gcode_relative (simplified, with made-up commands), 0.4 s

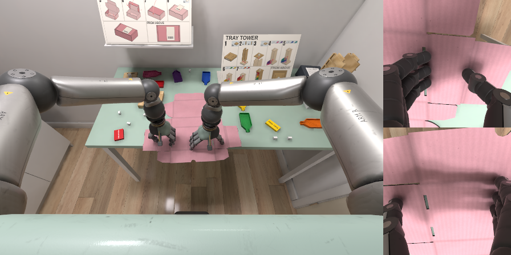R 496 -71 817, 0 1 -100, -6 100 1, 126, tips 0 -77 144, 23 75 146, 0 75 146, -23 75 146. L 510 136 822, 0 -1 -100, -6 100 -1, 45, tips 0 32 145, 23 -31 147, 0 -32 147, -23 -31 147. Base. Head 0 56. Camera 126 0 1503, 56 0 -83, 0 -100 0

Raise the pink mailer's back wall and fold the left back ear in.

T1 G91 G1 X-0.2 Y0.0 Z0.1 A0.0 B0.0 C0.0 S119.1
T1 M100 (thumb) 0.0 1.3 0.4
T1 M100 (index) 0.0 -1.7 0.5
T1 M100 (middle) 0.0 -1.0 0.6
T1 M100 (ring) 0.0 -1.0 0.7
T2 G91 G1 X30.6 Y18.6 Z27.8 A-14.7 B-1.3 C-0.9 S45.5
T2 M100 (index) 0.0 0.5 0.9
T2 M100 (middle) 0.0 1.8 -0.7
T2 M100 (ring) 0.0 1.8 -0.3
